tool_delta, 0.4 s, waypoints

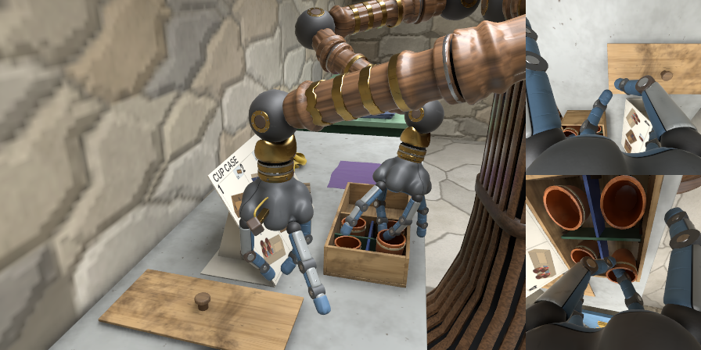R 276 522 911, -25 96 -10, 40 1 -92, 0, tips 0 -7 179, 116 0 177, 0 9 180, -116 0 177. L 14 456 670, 0 100 0, -89 0 -45, 13, tips 0 16 179, 145 0 158, 0 -16 178, -145 0 158. Base. Camera 624, -1 38 93, 100 3 0

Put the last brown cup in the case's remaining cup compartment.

R509499531500500500500t500512493i501500500m501479486r499500499 L500500500500500500499t500501499i500500500m500501501r500500500 B500500500
